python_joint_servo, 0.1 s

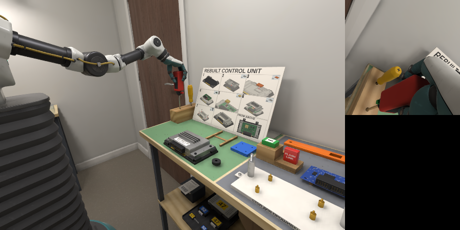R joints 63 -8 40 -24 -66 24, 736 -195 236, 5 -9 -99, 95 -29 8, 34, tips 0 23 122, 19 69 125, 2 75 126, -15 63 122, -28 65 109. Torso joints 442. Base. Camera 69 -874 356, 63 71 -32, 72 -68 -9
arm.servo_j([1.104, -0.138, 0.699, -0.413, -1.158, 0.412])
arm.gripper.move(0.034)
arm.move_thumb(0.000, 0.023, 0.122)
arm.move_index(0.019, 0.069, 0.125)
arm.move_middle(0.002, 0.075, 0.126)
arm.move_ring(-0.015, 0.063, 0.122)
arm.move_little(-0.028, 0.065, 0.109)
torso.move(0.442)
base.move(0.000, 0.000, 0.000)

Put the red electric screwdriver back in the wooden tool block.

arm.servo_j([1.101, -0.138, 0.696, -0.416, -1.153, 0.414])
arm.gripper.move(0.020)
arm.move_thumb(0.015, 0.072, 0.099)
arm.move_index(0.020, 0.038, 0.112)
arm.move_middle(0.004, 0.051, 0.117)
arm.move_ring(-0.014, 0.062, 0.122)
